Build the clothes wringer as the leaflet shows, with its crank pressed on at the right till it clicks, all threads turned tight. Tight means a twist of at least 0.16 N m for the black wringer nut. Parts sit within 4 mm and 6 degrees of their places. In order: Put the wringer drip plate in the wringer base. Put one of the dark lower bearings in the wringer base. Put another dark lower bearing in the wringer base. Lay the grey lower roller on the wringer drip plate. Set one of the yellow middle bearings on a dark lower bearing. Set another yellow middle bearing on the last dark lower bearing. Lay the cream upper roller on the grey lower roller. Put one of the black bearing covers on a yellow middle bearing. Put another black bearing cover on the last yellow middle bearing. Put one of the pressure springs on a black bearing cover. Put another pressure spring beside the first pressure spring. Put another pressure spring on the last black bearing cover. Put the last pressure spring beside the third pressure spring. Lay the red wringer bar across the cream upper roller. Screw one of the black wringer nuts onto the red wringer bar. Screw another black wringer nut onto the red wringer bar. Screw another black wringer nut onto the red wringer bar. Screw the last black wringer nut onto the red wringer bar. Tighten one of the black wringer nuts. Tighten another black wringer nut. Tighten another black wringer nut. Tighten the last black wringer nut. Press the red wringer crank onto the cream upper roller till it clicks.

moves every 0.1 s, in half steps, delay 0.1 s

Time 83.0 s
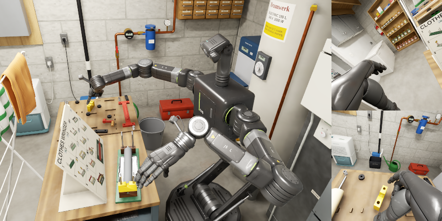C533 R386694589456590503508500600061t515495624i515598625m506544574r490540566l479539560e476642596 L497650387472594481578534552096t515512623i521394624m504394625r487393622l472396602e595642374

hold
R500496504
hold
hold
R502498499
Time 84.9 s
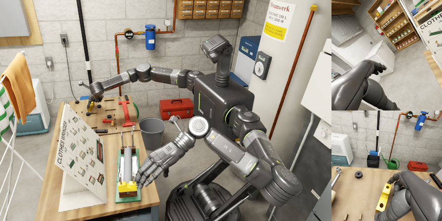C533 R384706592456590504511500599053t515500624i515592625m506544574r490540566l479539560e474647592 L497650387471594481578534552096t515512623i521394624m504394625r487393622l472396602e595642374

Rt500505500i500494500
Rt500501500i500498500
Rt500506501i500494501m500500499l500500499
Rt500512501i501488501m500500497r500500497l500500497
Rt500516500i501485500
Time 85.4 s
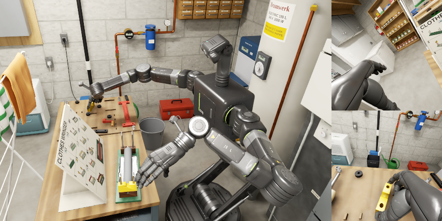C533 R384707592456590504511500599050t515502624i515590625m506544574r490540566l479539560e474647592 L497650387471594481578534552096t515512623i521394624m504394625r487393622l472396602e595642374

Ri501485500m500500497r500500497l501500497
Rm500500497r500500497l501501497
Rm500500497
Rt501515500m500500497r500500497l500500498
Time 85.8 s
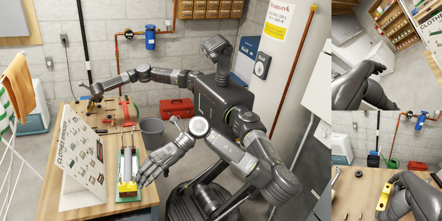C533 R384707592456590504511500599048t515503624i515589626m506544570r491540561l479540555e474647592 L497650387472594481578534553096t515512623i521394624m504394625r487393622l472396602e595642374

R502498503m500500497r500500497l500500498
hold
Rm500500497r499501498l500501498
hold
Rm500500497
Rm500501498r500501499l500501499
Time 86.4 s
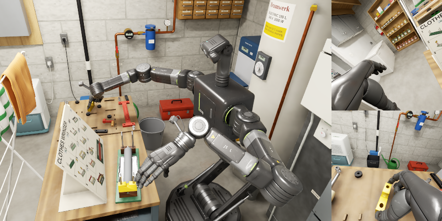C533 R384707593456590504511500599048t515503624i515589626m506544564r490540558l479540552e474647592 L497650387471594481578534552096t515512623i521394624m504394625r487393622l472396602e595642374

R503486501
R503464498
R512452486501492502500r500502499
R529456463501480502500
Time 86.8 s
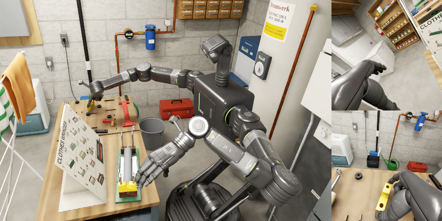C533 R384703592456590504510500599049t515503624i515589626m506545563r490541557l478541551e475646593 L496650387472594481578534552096t515512623i521394624m504394625r487393622l472396602e595642374

R547464446500470500500
R558466430500462500500e532476553
R565468418500456500500
R566468415499454498500
